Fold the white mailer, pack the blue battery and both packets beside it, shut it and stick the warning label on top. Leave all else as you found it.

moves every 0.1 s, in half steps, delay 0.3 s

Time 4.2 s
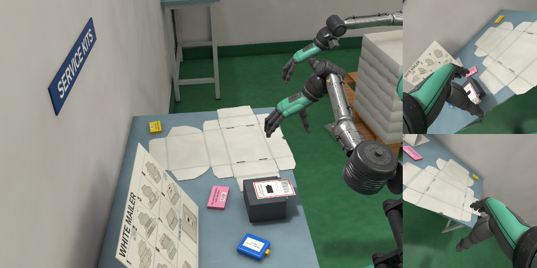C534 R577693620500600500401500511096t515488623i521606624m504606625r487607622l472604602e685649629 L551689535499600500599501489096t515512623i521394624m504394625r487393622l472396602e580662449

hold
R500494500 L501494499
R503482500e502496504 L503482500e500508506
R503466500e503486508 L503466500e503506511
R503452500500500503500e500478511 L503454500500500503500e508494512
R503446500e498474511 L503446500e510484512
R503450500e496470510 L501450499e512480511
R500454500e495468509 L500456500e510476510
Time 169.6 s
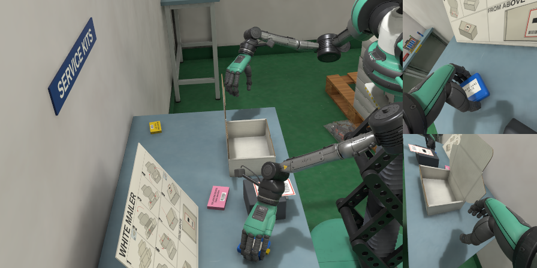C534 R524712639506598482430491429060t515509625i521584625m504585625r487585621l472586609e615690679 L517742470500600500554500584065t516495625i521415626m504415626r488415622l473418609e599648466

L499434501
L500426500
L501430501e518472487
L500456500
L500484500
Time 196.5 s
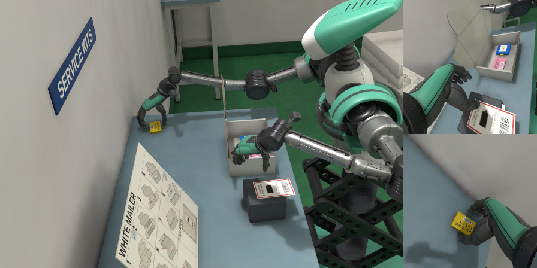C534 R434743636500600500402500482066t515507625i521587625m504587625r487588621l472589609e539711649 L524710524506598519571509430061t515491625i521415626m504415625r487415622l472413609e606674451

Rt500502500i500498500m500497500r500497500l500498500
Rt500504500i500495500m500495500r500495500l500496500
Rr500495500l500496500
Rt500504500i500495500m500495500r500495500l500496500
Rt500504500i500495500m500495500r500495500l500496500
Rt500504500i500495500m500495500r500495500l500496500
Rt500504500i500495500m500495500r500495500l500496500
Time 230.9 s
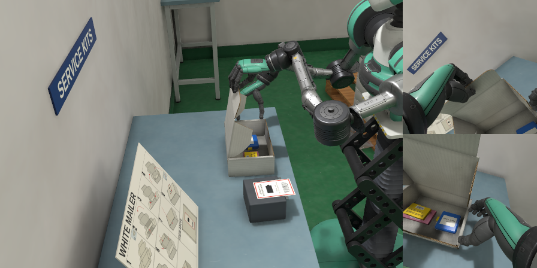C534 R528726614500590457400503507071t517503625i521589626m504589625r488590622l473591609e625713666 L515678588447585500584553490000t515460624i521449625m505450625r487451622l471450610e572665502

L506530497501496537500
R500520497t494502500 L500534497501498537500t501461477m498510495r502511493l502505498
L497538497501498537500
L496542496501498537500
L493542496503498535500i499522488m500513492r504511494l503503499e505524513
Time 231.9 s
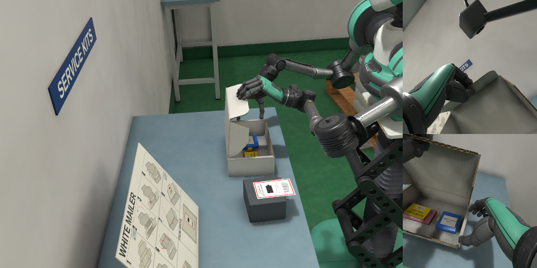C534 R528726613500590457400503507070t516504624i521589626m504589625r488590622l473591609e624713666 L518687589404528500527596491000t515460624i520448625m504449625r487451621l474453609e576677503

Rt492503500 L489526498501500520500r501508495
L493518496
hold
hold
L507498495502498480500t501469485i499517492m501511495r501506497e498490487
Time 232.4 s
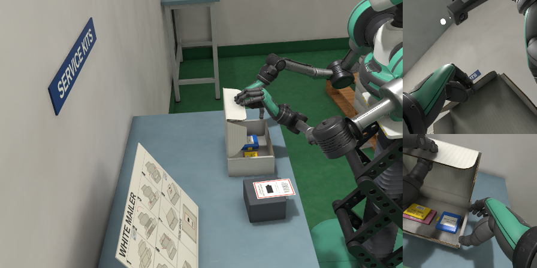C534 R528726613500590457400503507070t516504625i521589626m504589625r488590622l473591609e624713666 L517691589400504501503599490000t515460624i520448625m504449625r488451621l473453608e576681508

L520486496502498466500t500489496i500506498m500504498r500502499
Rt492503499 L520480496500498459500t500501500i499499500m500499500r500499500
L514476497500498459500i498498500m500498500r500498500l500498500
Rt492503499 L513474498501500463500t499501500i499498500m500498500r500498500l500497500
Rt492504500 L517472499500500470500t499502500i499498500m500498500r500498500l500497500e498482485
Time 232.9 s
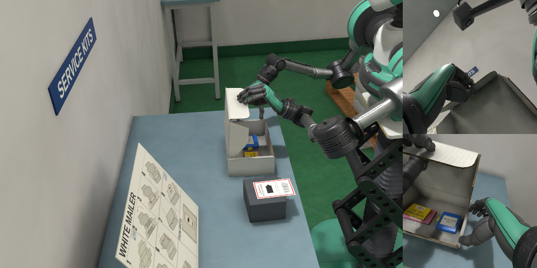C534 R528726613500590457400503507071t516504625i521589626m504589625r488590622l473591609e624713666 L520689588402518500518598491000t516461624i522447625m503448625r488450621l473453608e576679505

L525472499499500477500t499505500i499494500m500493500r500495500l499493500e497482492
Rt492505500 L533472500499500483500t500511500i500489500m501488500r501491499l499486501
Rt492505500 L535474500501500487500t500515500i501485500m501486500r500487500l499481501
L533474500501500490500t500518500i501483500m500485500r500484501l500479501
L518484501500500494500t500518500i501483500m500483500r500482501l501479500
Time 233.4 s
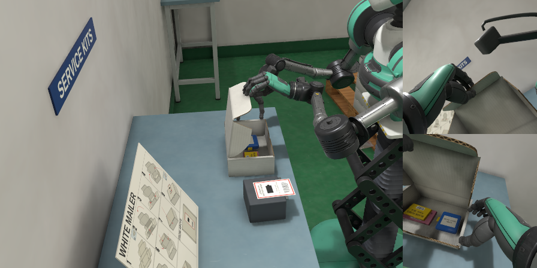C534 R528726613500590457400503507071t515503624i521589626m504589625r488590622l473591609e625713666 L527683588411546500545589491013t515467624i520439626m504440626r488443621l472444608e576675500

Rt492505500 Lt500513500i500487500m500485500r500481500l500486500
L497500500r500487500l501492500
Ll501496500
Ll501496500
L494496500498500496500
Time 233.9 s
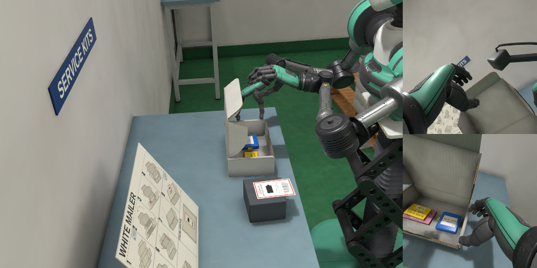C534 R528726613500590457400503507071t515504624i521589626m504589625r488590622l473591609e625713666 L532679588413550500549586491058t515490624i521417626m504417626r488417622l472417609e576675500

L481472494499498477500l500499500
L466446487503496459500e488468495
Rt492506500 L460432484502496450500e484458499
L460432484501496449500e485460508
Rt492506499 L460438484502498448500e485462516
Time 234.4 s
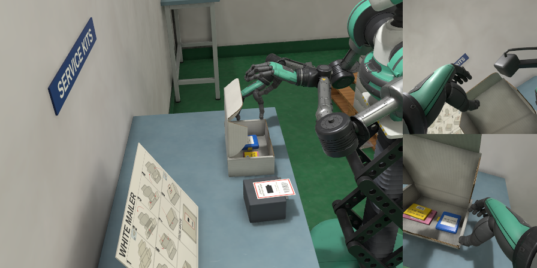C534 R528726613500590457400503507071t515504624i521589626m504589625r488590622l473591609e624713666 L530675587419559499559581492060t515491624i521416626m504416626r488416622l473413609e576674500

L458454486502498448500e485466522
L454492493502498448500
L450528498501496449500
Rt492506500 L448552501501496449500
L448558501502496450500
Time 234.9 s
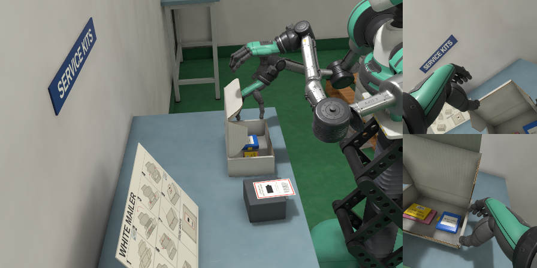C534 R529726613500590457400503507070t515504624i521589626m504589625r488590622l473591609e624713666 L521661583455589499589545495060t515491624i521416626m504416626r488415622l473413609e572663503

L456558500503498456500
L469554501501498463500
L494548500501498479500
Rt492507500 L517544499
L528542499500500500500
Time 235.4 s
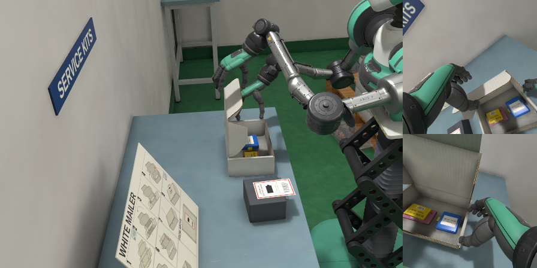C534 R528726613500590457400503507071t515504624i521589626m504589625r488590622l473591609e624713666 L510676583502600500600498498060t515491624i521416626m504416626r488415622l473413609e569664513

L531540499e511522480
L530540500e511520480
Rt492507500 L528542499
L525552499m500498501
L523562499m500493503
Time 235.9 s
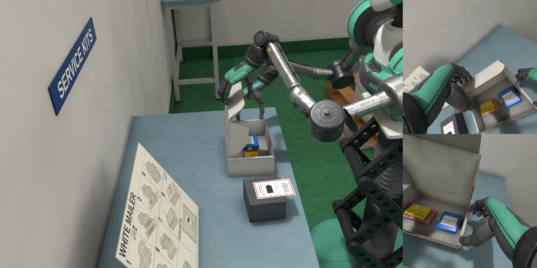C534 R529726613500590457400503507070t515504624i521589626m504589625r488590622l473591609e625713666 L517686583504600500600496499059t515491624i521416626m504418624r488415622l473413609e572670510

Rt492505500 L520570499m500490504
L517578499498500493500t501495500m500486506
Rt493502500 L513582498499500499500t501491501m500482508
Rt494499500 L510580498499500507500t501493501i500501500m500491508r500504500l500504500
Rt505495500i499496500 L514564499501498517500t502491501i500502500m500506502r500508500l500508500
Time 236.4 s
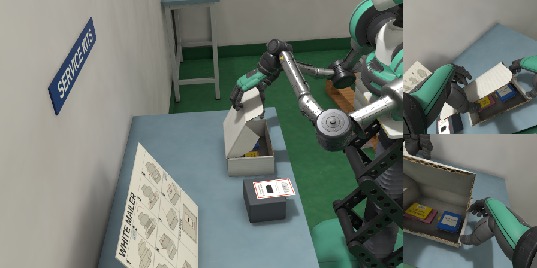C534 R530726613499591458400503507065t513510625i521590626m504589625r488590622l473591609e625713665 L526695583501600500600499498061t514498624i521416626m504429618r488415622l473413609e575676506

Rt507495500i498494500 L521562501499498521500t503483500i500508499m500519497r500501500
Ri498492501 L521562501501500525500t504471499i500514499m500522495r500503500
Ri498490501 L517562502501500528500t504467497i500514498m500522494r500504499e523524478
Rt501499500i498489501 L516558501501498523500t502486499i500505499m500507498r500503500
Ri498488501 L516550501501498514500t501496500i500504500m500505501r500502500l500506500
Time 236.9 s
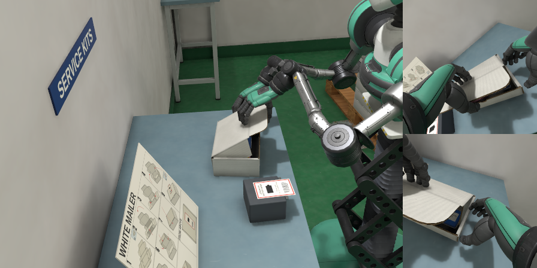C534 R528727613496591458400500508072t514505625i522596624m504589625r488590622l473591609e626714665 L531710582482598500598518498051t514488624i520422625m504422624r488418622l473421609e581685499

Ri498487501 L507532501t500507502i500499501m500501502r500501500l500508500
Ri498486501 L500514503499500501500t501500501i500502501m500503503l500510500
Ri498486501 Lt501500500m500502502l500508500
Ri498486501 Lt501499500i500501500
Lt501501500i500499500m500500501
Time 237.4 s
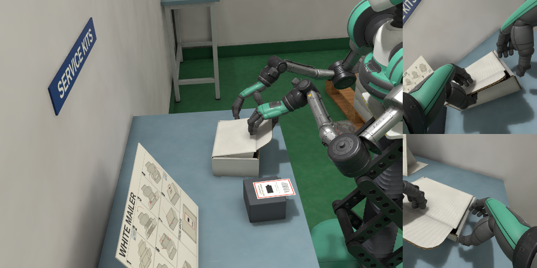C534 R528727613496590458400499508072t515504625i521593625m504589625r488590622l473591609e626714666 L534719582470595501595530498031t514478624i520430625m504434623r488422621l473429609e585689497

Ri499487500 Lt500502501
Ri499487500 L494502500t500502500i501498500m500499501
L486502498500506497500t500506501i501494501m500493502r500497500l499494501
Ri499488500 L474500492498512496500t501513501i500486501m500486502r500491501l500485501
L468498490500516494500t501516500i500481500m500475500r500487500l500477499
Ri499492500 L473498491500514494500t501513499i500485499m500479499r500489500l500480497
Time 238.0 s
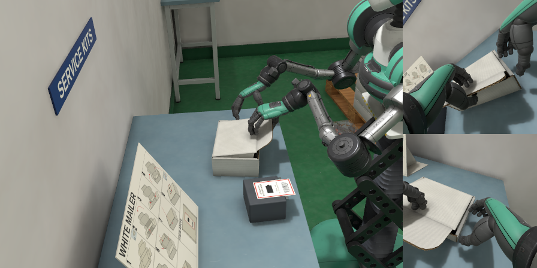C534 R528727613496590458400499508070t515504625i521588625m504589625r488590622l473591609e626714666 L534720582470595501595530496035t514481624i521428625m504434625r488421621l472433610e585688496

Ri499494500 L487504493500510492500t501509499l500488497
Ri499496500 L501510496500504489500i500497500l500494498
Ri500498501 L508516497498500485500
Ri500499501 L508520497497500483500
Ri500500501 L507526498498500487500t500499501
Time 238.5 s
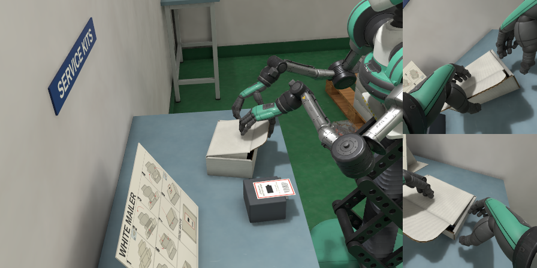C534 R528727613496590458400500508067t515504625i520583625m504589625r488590622l473591609e626714666 L531720581477597504596524486077t515501624i521408625m504408625r487408622l472407608e586686492

Ri499501500 L504528498498500490500m500502501e500500500
Ri499503500 L501520499t500497501m500503501
Ri499504500 Lt500493501i500502500m500503501r500504500l501504502
Ri500505500 Lt500485501i500506501m500505501
Lt501476500i500511501m500508500r500504500
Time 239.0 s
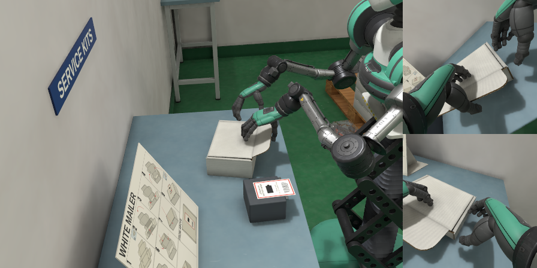C534 R528727613497590458400500508067t515504625i521583626m504589625r488590622l473591609e627714666 L533725580485599502598515486081t515502624i521408625m504404625r487408622l472406607e586686492

Ri500506499 Lt501475499i499512500m501510500
Ri500506499 Lt501483499l500501500
Ri500507499 Lt500491499i500510499m500508500r500506500l500506500
Lt500498499m500507500r500510500l500509500
Ri499507500 Lt500501500i500506500m500506500
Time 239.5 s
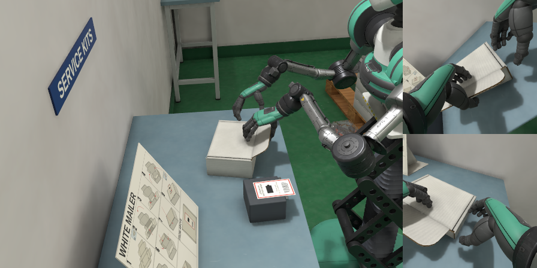C534 R529727613497591458400500507069t515504625i521586625m504589625r488590622l473591609e627714666 L534724580485599502598515486052t516480624i521415626m504412625r488412622l473410609e586686492

Lt500503500i500503500m500503500r500504500
Ri499508500 L501506496t500509501i500496501m500497500r500494501l499495500
L508504494t500521501i500486501m500487501r500485501l499487498
Ri500509500 L511496494500500497500t500525500i500478499m500482500r500474500l499479494
L510488493500500500500t500524497m500483499r500479499l500484494
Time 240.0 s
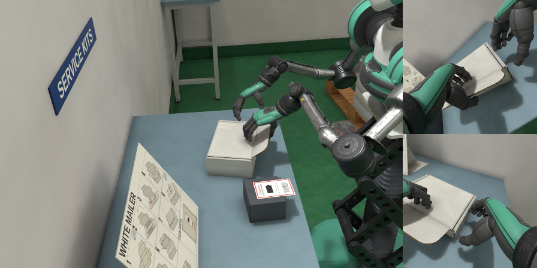C534 R529727613497590457400500507069t515504625i521586625m504589625r488590622l473591609e627714666 L534724580485599502598515486053t515484624i521418626m504414625r488420622l473418609e586686492

L510474490500502503500t500514497i500489497m500486498
Ri499500500 L511464485500504503500t500506499i500496499m500490499r500496499l500496498
Ri498499500 L511456483500504506500t500501500
R501506499i498497500 L511452485502506507500m500501500
R501498501i498496501 L511446488502508510500m500505501
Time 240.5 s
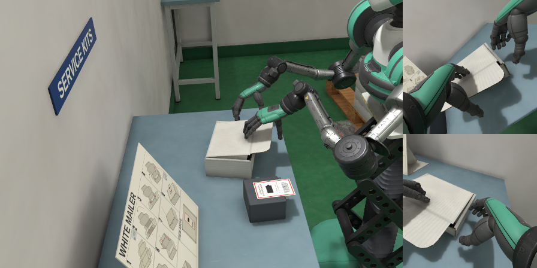C534 R528727613497590458400500507073t515504625i522595625m504589625r488590622l473591609e627714665 L537719578483599502597517484096t515513623i521394624m504391624r487394622l472397603e587685488

R502490504i498495501 L511440491502508510500i500502501e501474479
R499482504500502497500i499495501 L510436493503508511500e501472479
R499478504499508499500i501497500 L511440494503508511500i500501500e502476480
R496478502500516500500 L510462495502506507500
R493478502500520500500 L503486497500502503500
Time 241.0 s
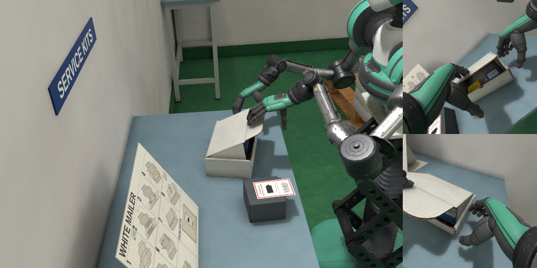C534 R528725614498591458400502508071t515504625i520591626m504589625r488590622l473591609e625713666 L540704575475597506594526479096t515513623i521395624m504393625r487393622l472396602e588679482

R489478500500524500500
R490480502500524500500 L499502501
R494486500500514500500
hold
R500500500
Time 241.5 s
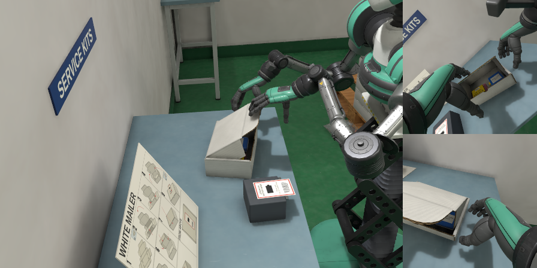C534 R526720614491591459403502526070t515504625i521589626m504589625r488590622l473591609e623714662 L541699574472596507593529476096t515512623i521399626m504394625r487393622l472396602e588677481

hold
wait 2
R491508492500500497500 L498502493t500495501i500502500m500505500r500505500l500503502
R481518485500498494500 L495504485500502503500i500502500
R478520482500498494500 L492504482499502504500t500494501m500505500r500505500l500503502
R482520484498498496500 L492506482499502507500t500493501i500498499m500505500r500505500l501504502
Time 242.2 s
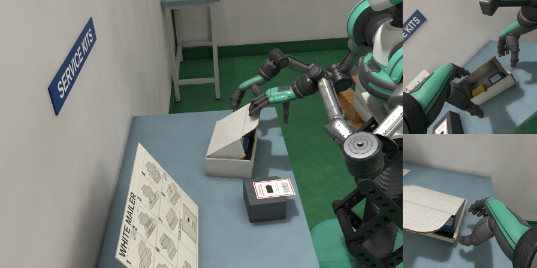C534 R525719614490591459404502528070t515504625i521589626m504589625r488590622l473591609e622714661 L541700574472596507593529476096t515512623i521399626m504394625r487393622l472396602e589677480

R490518490 L491506483500502508500t500494500i500496498m500505500r500505500
R496518496 L490506485502502510500t500495500m500505500r500505500l500503502
R500518500 L490504485502502513500t500496500i500491498m500505500r500505500l500503501
R500516500 L490504485501502514500t499495500m500505500r500505500l500504502
L487506485501502517500t499495500m500505500r500505500l500505502
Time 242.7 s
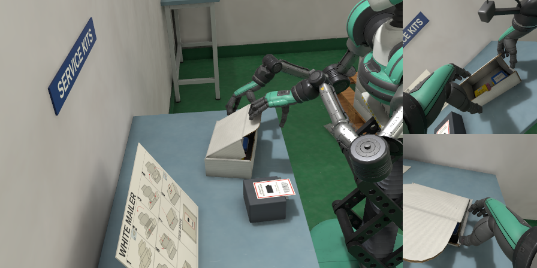C534 R521725610494591458404506526070t515504625i521589626m504589625r488590622l473591609e619714658 L538701570466594507590534475083t515502624i521405627m504402625r488402622l472401605e593677475

R500512500i499501500 L484506488502502518500t500495500m500505500r500505500l500506502
R500512500 L487506493502502515500t500495500m500505500r500505500l500504501
L491502497502500513500t500495500m500505500r500505500l500506501
L493500499503500511500t500496500m500505500r500505500l500505500
L493500502503500511500t500496500m500505500r500505500l500505500
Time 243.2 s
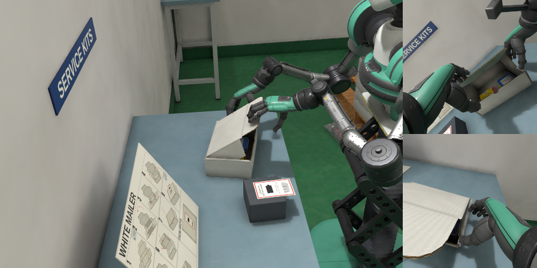C534 R521726610493590458404504526070t515504625i522589626m504589625r488590622l473591609e620715658 L535702566453588509584548473076t515495624i521398625m504410625r488410622l473410609e598678471

L493500502502500510500t500496500m500505500r500505500l500504500
L494500503502500510500t500496500m500505500r500505500l500505500
Rt500500499i498502499 L494500503503500511500t500496500m500505500r500505500l500505500
L494500503502500510500t500497500m500505500r500505500l500504500
L493498502t500497500m500505500r500505500l500505500
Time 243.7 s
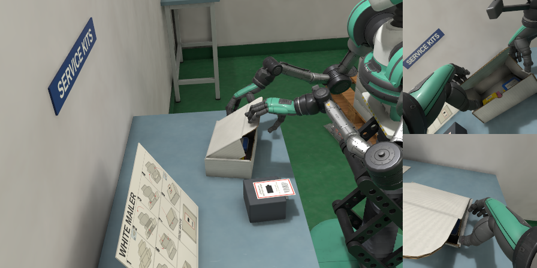C534 R521726610493590458404504526070t515504625i522589626m504589625r488590622l473591609e620715658 L533702566444582511579556474066t515489624i521398625m504418625r488418622l473418609e600679471

Rt500501500 L493496502501500501500t500497500m500505500r500505500l500505500
L493496502t500497500m500505500r500505500l500505500
Ri498501501 L493496502t500497500m500505500r500505500l500505500
L493496502t500497500m500505500r500505500l500505500
Rt500501501 Lt500497500m500505500r500505500l500505500
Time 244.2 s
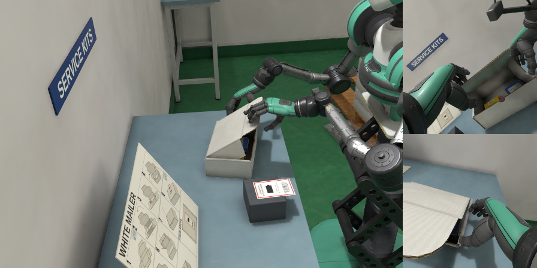C534 R521726610493590458404504526071t515504624i521589625m504589625r488590622l473591609e620715658 L532701567440579513575561475058t515484624i521398625m504425625r488426622l472426609e601680471

L496498502t500496500m500505500r500505500l500505500
L494498500t500496500m500505500r500505500l500505500e493494502
L494498500t500496500m500506500r500505500l500505500e493494502
Ri499501500 L494500500t500496500m500506500r500505500l500505500e496498502
L496498502t500496500m499506500r500505500l500505500e497500503
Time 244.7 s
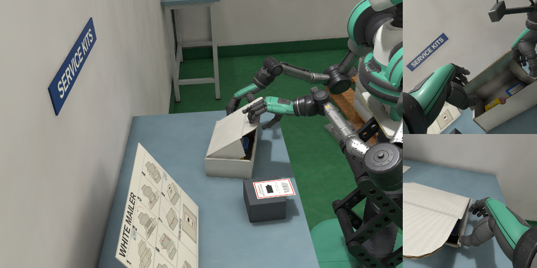C534 R521726610493590458404504526070t515505625i520589626m504589625r488590622l473591609e620715658 L531700567440579513575561475050t515480624i521398625m504432626r488433622l472434609e600680471

Rt500499500 L496498502t500496500m499506500r500505500l500506500e499500501
L496498502t500496500m500506500r500505500l500506500e499498501
L496498502t500496500m500507499r500505500l500506500
L496498502t500496500m500507499r500505500
L494498500t500496500m500501499r500505500
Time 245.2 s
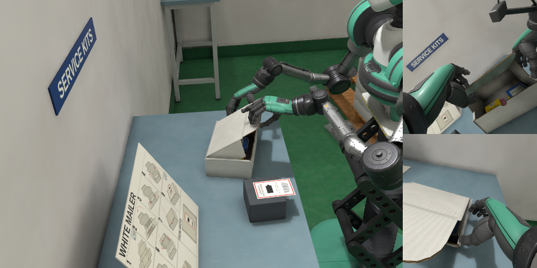C534 R521726610493590458404504526070t515505625i521589626m504589625r488590622l473591609e619715658 L530700567440579513575561475040t515474625i521398625m504441626r488441622l472442609e599679472

Ri500501500 Lt500496500r500504500
Rt499499499 L496498502t500495500
Lt500495500
L497498500t500495500
Lt500495500
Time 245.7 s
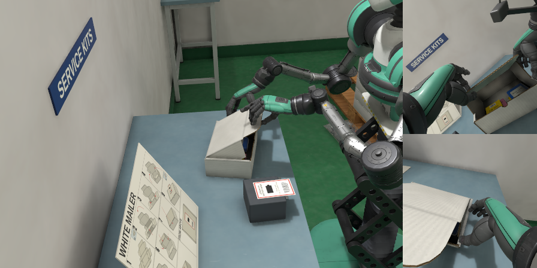C534 R521726610493590458404504526070t516504625i521589626m504589625r488590622l473591609e620715658 L529699568440579513575561475032t515468625i521398625m504445625r488448622l472447609e598679472

Rt500501500 Lt500495500
Rt500501501 Lt500495499
Lt500492497i500503501m500502499r500479500l500483501
Ri499501499 Lt503476489i500513503m501507497r500477500l501477500
Rt501500500 Lt505464478i500522503m501512494
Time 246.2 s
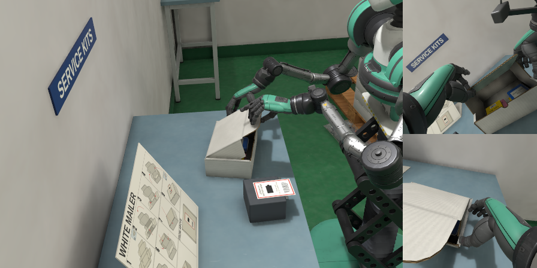C534 R521726610492590458404504526071t515504624i521589626m504589625r488590622l473591609e620715658 L529699568440579513575561475026t515462625i521398625m504444625r488448622l472447609e598679472

Lt506464477i500522503m501514493
L499502501500500500500t505468480i500515501m501518492r500499499
Rt501501500 Lt504473483m501521490r500504499
Ri499501501 Lt503475484m499522489r500506499
Lt502465483i499512494m499531487r500506499l500505500
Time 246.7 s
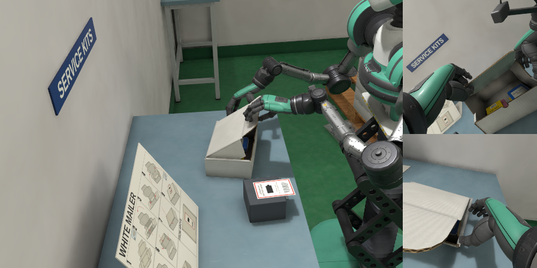C534 R521726611493590458404505526071t515504624i521590625m504589625r488590622l473591609e619715658 L529699567440579512575561475006t516451621i521420629m505439626r488425622l473424609e598679472

Lt505465483r500505499l500510500
R501506499i498500500 L489490500501498496500t507464481i500509494r501505499l500513500
R499500499 L472474504498496490500t507463478m504534482
R493496499500498497500 L461462507497494486500t506464477i500502499m504534481r500503500l500506500
R489496498500496497500 L458460507498494485500t506464477m504535480r500503500l500503499
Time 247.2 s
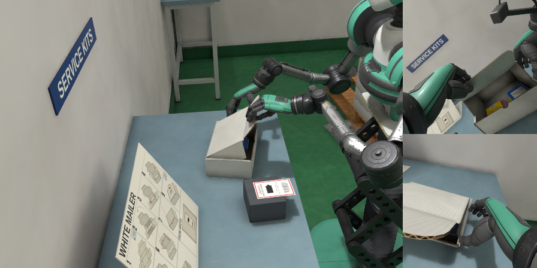C534 R521726611493590458404505526070t515505624i521590625m504589625r488590622l473591609e620715658 L529698568440579512575561475000t514449623i520435624m502439630r487433620l473431609e598679472

R489502498500494497500t499500500i501499500 L456462506498496485500
R494510497 L454464506499498486500i500503499m504535479r500503500l500503499
R499514499 L452466507499498486500i500504499l500501500e466474525
R501518499i501500500 L451470509499498486500e467474527
R500520500 L449472510500498489500m504535478r500503500e470478529
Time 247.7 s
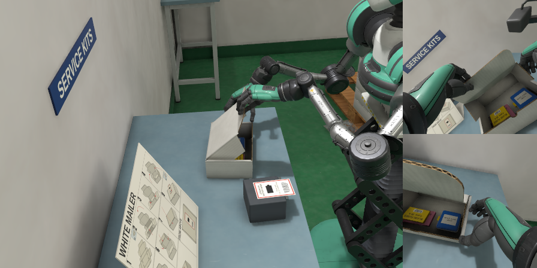C534 R519726610496590458403507523070t515505624i520590625m504589625r488590622l473591609e617714658 L519689569449586508582551475000t516448623i520434624m503440630r488437620l473438609e588674478

R500520500t500499500 L448476512500498492500e471482531
Ri501499501 L445482512500498494500
L444488513m504535477r500504499
Ri500499501 L444496513502498504500
L447504513503498511500
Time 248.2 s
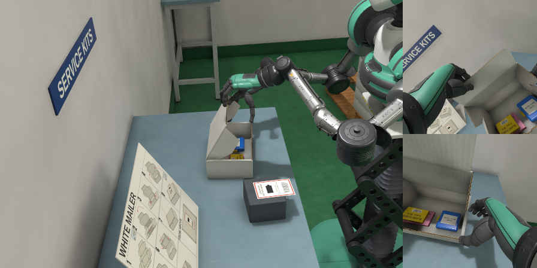C534 R519726610494590457403504524070t516504624i521590625m504589625r488590622l473591609e618714658 L507681571458591507587542475000t515448623i520434624m503441630r488438621l472437609e581668485

L452516513505498518500
Rt499500500 L458526513505498527500t506465478m504536476l501504499
L466538513505498532500
L472546515507500534500t507461474i500504499m503526487r501506498
Rt498500500 L478552518508500535500e519552506
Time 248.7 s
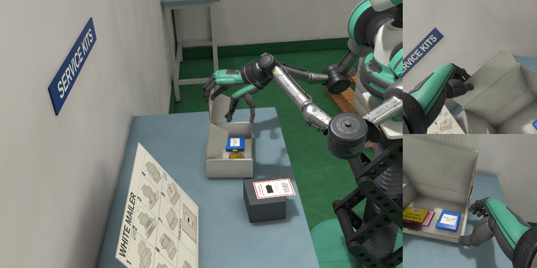C534 R520726610493590458403504524071t516504624i521590626m504589625r488590622l473591609e618714658 L494678572449586509583551477000t515448623i520433624m503441630r487438621l471435610e579669490

Ri500498500 L479556519508500535500
L482556519507502534500
Ri499498500 L482556519508502532500
L484556520510502534500
Rt498501500 L485558519508502532500
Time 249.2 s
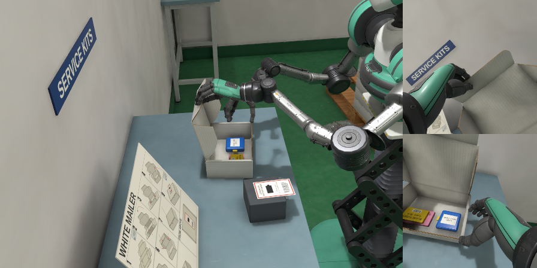C534 R519726610493590458403504524071t515504624i521590625m504589625r488590622l473591609e618715658 L486684573423563512561577480000t514446622i520432624m502438631r487437621l472437609e584682491

L485560519508502532500
L482562519508504532500
Rt498502501 L489554520507504525500
L499536518503504511500
Ri500499501
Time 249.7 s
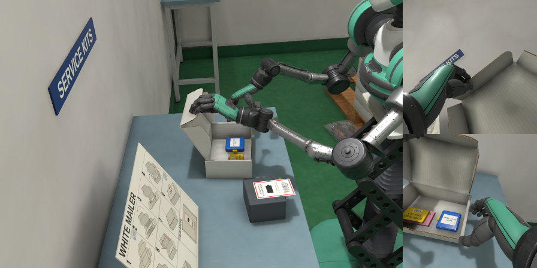C534 R519726610493590458403504524071t515503624i521589625m504589625r488590622l473591609e618715658 L480693574407534514532594486000t514446622i520433624m502436631r487437622l472438609e588694501

Rt499500500i500498501r500499500l499499500
Rt500505500i500495500m500498500r500494500l499495501
R500520497t500506500l499495500 L506518514
L506524511
Rt499507500i500496501r500505500l500507498 L507530507
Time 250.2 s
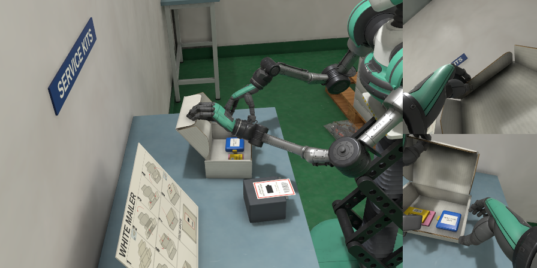C534 R519726610493590458403504524071t515503625i521589626m504589625r488589622l473589609e618714658 L478697574404524514522597487000t514446622i520433624m502436631r487437622l472439609e587695503

Rt499509500i500495501m500499500 L509532503m504532484r501506498
Rt499510500i500494501 L509530503501504496500
Rt499507500i500495500
Rt499504500i499496500m500501500
Rt498503500i499497500 L504520504
